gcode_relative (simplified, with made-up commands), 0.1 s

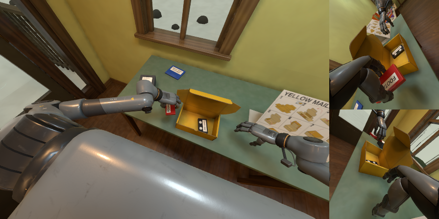R 428 -322 103, 9 12 -99, 50 85 15, 82, tips 17 -2 124, 28 96 124, 6 96 124, -17 96 121. L 446 115 134, 23 -1 -97, -38 92 -10, 52, tips 17 -11 124, 26 -79 124, 6 -80 125, -15 -75 121. Base. Head 21 60. Camera 112 24 693, 46 18 -87, 36 -93 0

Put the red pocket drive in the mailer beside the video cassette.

T1 G91 G1 X0.0 Y0.0 Z0.0 A0.0 B0.0 C0.0 S82.3
T2 G91 G1 X-5.4 Y-24.2 Z-1.0 A0.6 B-1.3 C-1.5 S37.4
